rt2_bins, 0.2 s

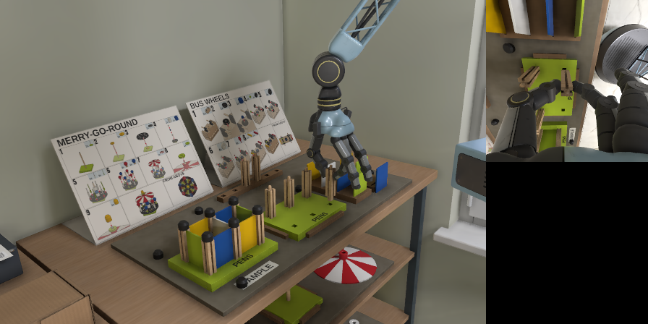R 624 176 132, -4 -3 -100, -93 -38 5, 12, tips 0 -20 174, 30 94 177, 0 15 177, -30 95 177. Camera -377 849 627, 86 -36 -36, -40 -91 -5

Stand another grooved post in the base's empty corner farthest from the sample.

0 130 127 121 129 132 132 255 128 128 128 128 128 128 128 128 128 128 128 128
